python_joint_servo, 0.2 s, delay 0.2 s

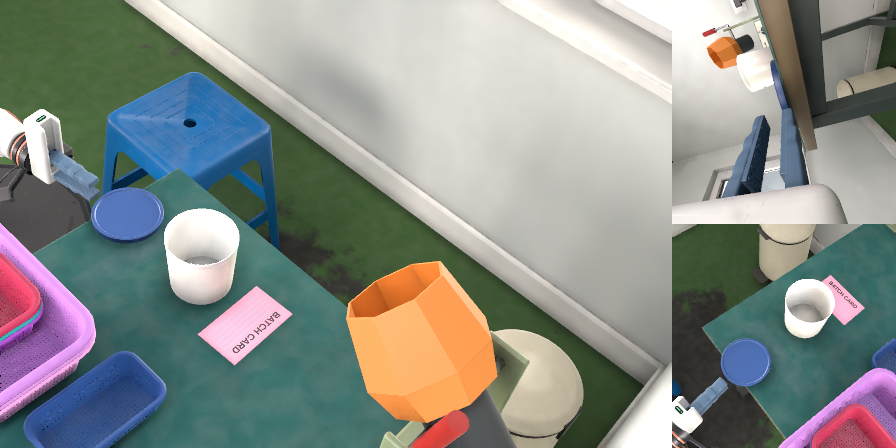R joints -20 9 53 -134 -59 74, 327 -314 8, 81 -58 -3, -2 2 -100, 20. Torso joints 817. Camera 565 -1288 1059, 12 66 -74, 99 -4 13
arm.servo_j([-0.349, 0.157, 0.920, -2.337, -1.021, 1.286])
arm.gripper.move(0.020)
torso.move(0.817)

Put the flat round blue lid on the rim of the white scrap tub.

arm.servo_j([-0.273, 0.154, 0.760, -2.408, -1.103, 1.369])
